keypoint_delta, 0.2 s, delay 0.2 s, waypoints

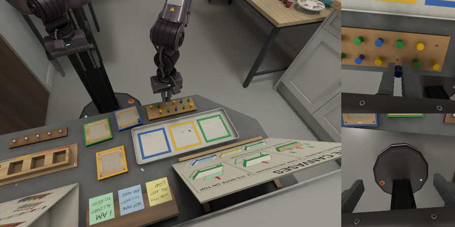R -312 420 478, 0 100 0, -90 0 -43, 110. L -5 556 451, -1 100 0, -96 0 -27, 10. Base. Camera 1415, 2 83 56, 100 -2 0

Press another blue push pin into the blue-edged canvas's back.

R500500500500500500500500500 L470490500510500503490500497
